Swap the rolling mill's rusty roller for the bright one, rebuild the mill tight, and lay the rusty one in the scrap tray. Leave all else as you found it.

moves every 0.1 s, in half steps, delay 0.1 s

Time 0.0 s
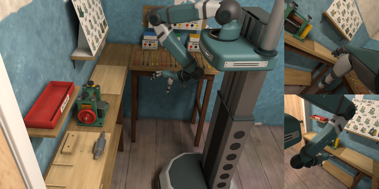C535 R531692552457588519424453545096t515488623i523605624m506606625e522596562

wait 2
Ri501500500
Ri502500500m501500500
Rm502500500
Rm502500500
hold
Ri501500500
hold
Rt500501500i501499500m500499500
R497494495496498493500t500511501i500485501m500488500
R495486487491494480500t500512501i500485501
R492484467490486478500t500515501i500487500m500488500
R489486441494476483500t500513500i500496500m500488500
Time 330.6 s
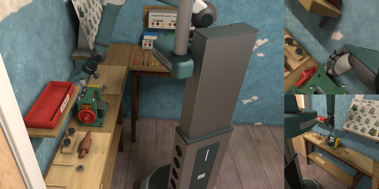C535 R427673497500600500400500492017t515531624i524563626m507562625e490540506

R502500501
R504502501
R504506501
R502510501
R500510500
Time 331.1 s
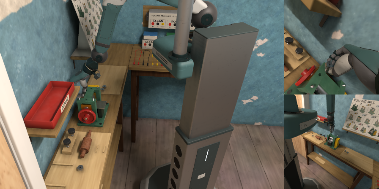C535 R427674498500600500400500492017t515531624i524563626m507562625e490540506

R502510500
hold
Rt502514496i498491497m499494498
Rt502516495i498490496m499493497
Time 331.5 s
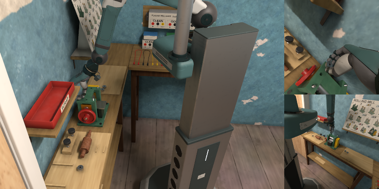C535 R427676498500600500400500492017t515531624i525564626m507563625e489541506

Rt503518494i498489496m499492497
Rt502514496i498491498m500493498
Rt501505499i499497500m500498500
Rt500499500i500501500m500501500
Rt500496500i500503500m500503500
Rt500495500i500505500m500505500
Rt501491500i500507500m500508500
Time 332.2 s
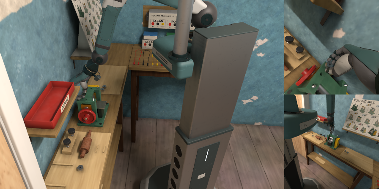C535 R427675498500600500400500492020t515530624i524566626m506565626e489541506

Rt501494500i500505499
Ri500502499m500503499
Rt500499500
Rm500499500
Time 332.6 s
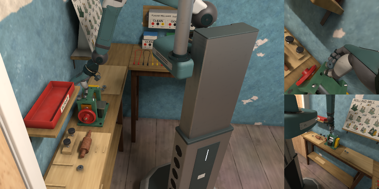C535 R427675498500600500400500492034t515522624i524571625m506571625e490541506

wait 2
R500484494499500504500t500498500i500502500m500502500
R501472485499498511500
R503486472499494521500
R504506460497492530500
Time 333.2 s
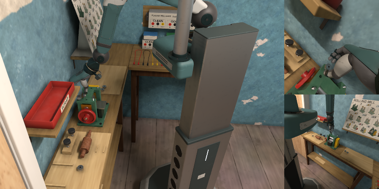C535 R427672495493600499401493491037t515521624i524573625m506573625e491539505

R503518456496492532500
R505522453496490532500
R506524443494488532500
R510524434493486531500
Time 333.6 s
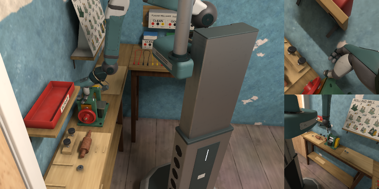C535 R427675485470595495406470485038t515520624i524573625m506573625e488546500

R513524419496484517500
R516522407499482502500
R521518408503482489500
R522512414507482480500
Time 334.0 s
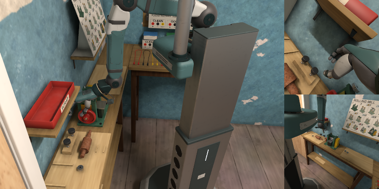C535 R429681467463592489412461474038t515520624i524573625m506573625e487556490

R519508425508484475500
R517508434510486475500
R517514428510486473500
R521522419512486472500
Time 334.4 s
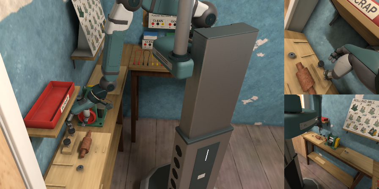C535 R434683451481598493410480461038t515520624i524573625m506573625e491553481

R522536414511484477500
R520548413510484481500
R517558418507486486500
R514562424504486493500
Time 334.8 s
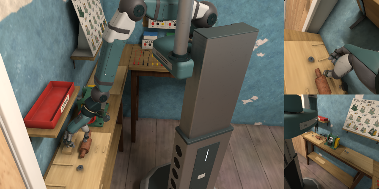C535 R438692433499600499413499450038t515520624i524573625m506573625e494559471

R511562437501488498500
R508556451499492502500
R506540468
R504520483499498502500
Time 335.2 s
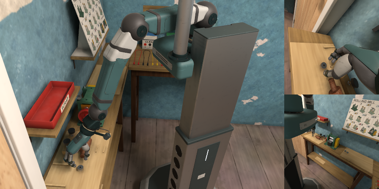C535 R440706421501600501418501443038t515520624i524573625m506573625e496574464

R502508491
hold
hold
hold
R500512502
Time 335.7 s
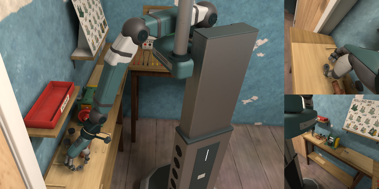C535 R441707419500600500418500443038t515520624i524573625m506573625e497578463

R499522502
R499524502
R500518500
hold
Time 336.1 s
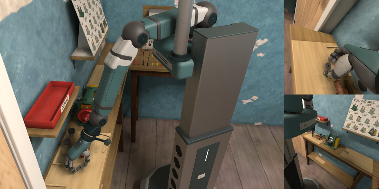C535 R440711419500600500418500443038t515520624i524573625m506573625e497581463

R500502500
hold
hold
Rt500505500i500496500m500495500
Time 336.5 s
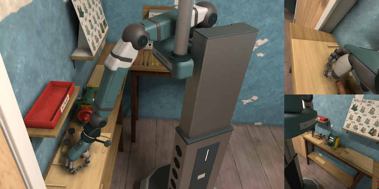C535 R440712419500600500418500443038t515520624i524573625m506573625e497583463

hold
Rt500505500i500496500m500495500
Rt500504500i500496500m500495500
Rt500504500i500496500m500495500
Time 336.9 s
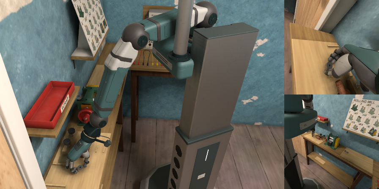C535 R440712419500600500418500443028t515525624i524569625m506568625e497583463

Rt500504500i500496500m500495500
Rt500504500i500496500m500495500
Rt500501500i500496500m500498500
Rt500499500i500496501m500500499
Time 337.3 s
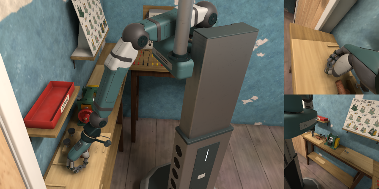C535 R440712419500600500418500443020t515528625i524564625m506563626e497583463

Ri500496501
Ri500495500
Rt500502499i499498499
Rt500509498i499497498m500497499
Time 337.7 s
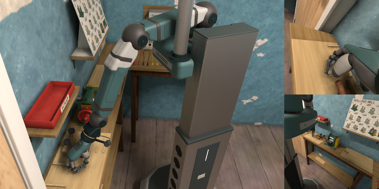C535 R440712419500600500418500443020t515527625i524560626m506563625e497583463

Rt501512497i499496498m500496499
Rt501510498
Rt501511498i499494499m500495499
Rt501512497i499493498m500494498
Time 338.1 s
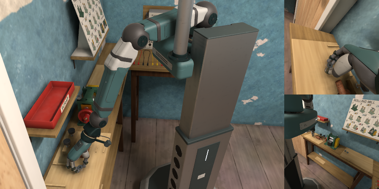C535 R440712419500600500418500443017t515529624i524561625m506563625e497583463

Rt501513497
hold
R502496501
R501476506t502513496
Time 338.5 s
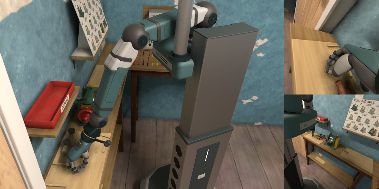C535 R440712419500600500418500443017t515530624i524560625m507563625e497583463

R502456516500502500500
R505450546500508500500
R507450577498512500500
R508452591500514500500t501514496i498493498m499493497
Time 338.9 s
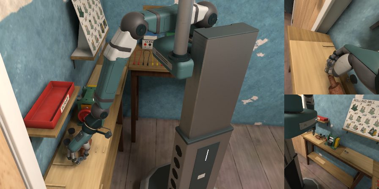C535 R441703426500600500416500446017t515530624i524560625m507563625e496573465

R509452593500514500500t502516495i498492497
R507450593500516500500t502517494i498491497m499491496
R506452591500516500500t502518494
R506456583500514502500
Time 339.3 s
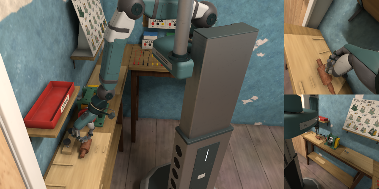C535 R443692446499600499410498456016t516530624i524560625m506562625e493558474

R506460573500512500500
R504462567502512500500
R504464567500512500500
R503462580500516500500
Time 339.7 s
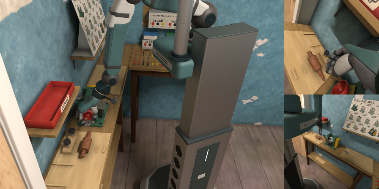C535 R444683462498600499406498465016t516530624i524560625m506562625e492547483

R500458591500518500500t501512497i499493498m500494498
R499458597501520498500t501513497
R497464597501520498500t501515496i498492497m500492497
R496472592501520498500t501517494i498491497
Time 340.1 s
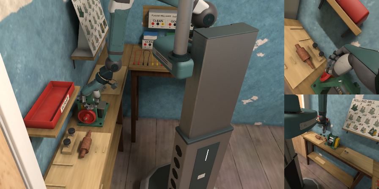C535 R445675481499600499402498479016t515530624i524560625m506562625e493538494

R494480578501518498500t502518494m500491496
R495494555501512498500t501515496i499492498m500493497
R498508533502506500500t501513496i499493498
R500508516t501512497m500494498
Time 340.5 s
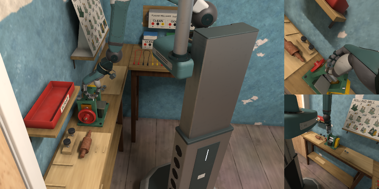C535 R444672495500600500401500490016t515530624i524560626m506562625e494533504

Ri498494498
hold
hold
R500502498
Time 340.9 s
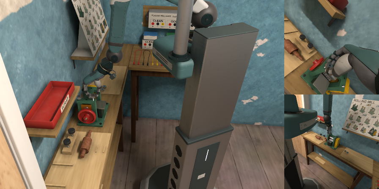C535 R444673497500600500400500490017t515529624i524560626m506562625e493534505

hold
R501506498
R502510500
R500512500
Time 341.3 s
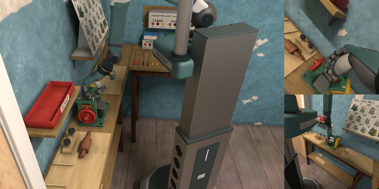C535 R444674496500600500400500490017t515529624i524560626m506562625e493535505

R500510500
hold
R502500500
hold
hold
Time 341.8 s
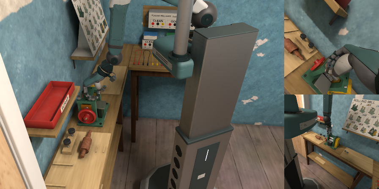C535 R444675496500600500400500490017t515530624i524560626m506562625e492537505

Rt500506498i500497499m500497498
Rt500501500i500500501m500499500
Rt500498500i500502500m500502500
Rt500496500i499504500m500504500
Rt500492500i500511499m500509500
Ri500511499m500508500
